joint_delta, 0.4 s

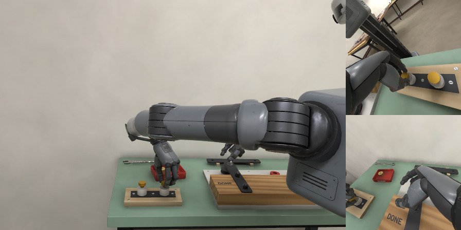R joints 25 54 -53 134 13 -65 120, 507 -40 142, 18 66 -73, 91 -40 -13, 27, tips 17 17 123, 26 76 125, 6 44 75, -13 40 67. L joints 73 42 -86 46 -66 104 23, 557 205 70, 2 -3 -100, 99 13 1, 16, tips 18 -30 123, 25 -64 124, 6 -62 123, -14 -42 56. Torso joints 700. Base. Camera -294 729 571, 82 -52 -25, -53 -85 5

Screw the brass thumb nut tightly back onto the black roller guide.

R500501500501501500500501t500500500i500500500m500500500r500500500 L587481396611330501158485t502472489i499516495m500510496r500501501
